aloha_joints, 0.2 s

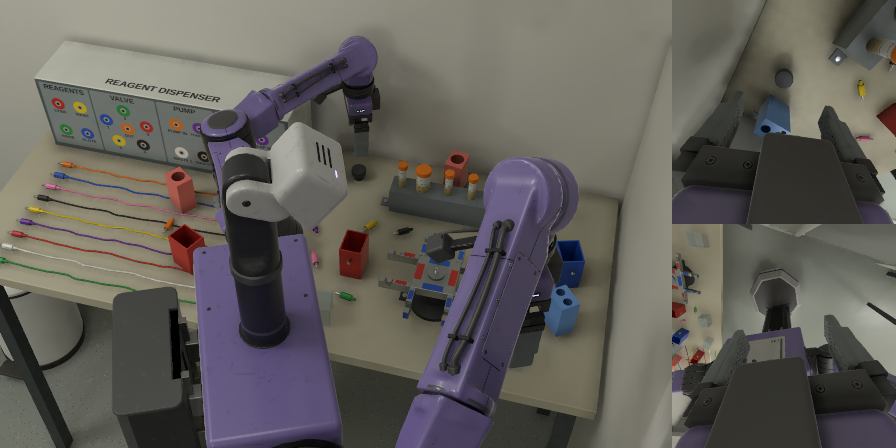R joints 164 31 66 87 31 -147 115, 333 -131 560, 0 0 -100, 0 -100 0, 94. L joints 123 106 63 74 -63 -113 5, 307 724 127, 0 0 -100, -4 -100 0, 94. Torso joints 751. Base. Camera 47 -741 1414, 10 68 -72, 99 -16 -2
[2.150, 1.851, 1.103, 1.297, -1.092, -1.979, 0.090, 1.00, 2.869, 0.533, 1.159, 1.520, 0.542, -2.573, 2.011, 1.00, 0.751, 0.000, 0.000, 0.000]

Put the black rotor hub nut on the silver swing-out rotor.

[2.149, 1.852, 1.087, 1.298, -1.101, -1.954, 0.082, 1.00, 2.869, 0.533, 1.159, 1.520, 0.543, -2.573, 2.011, 1.00, 0.751, 0.000, 0.000, 0.000]
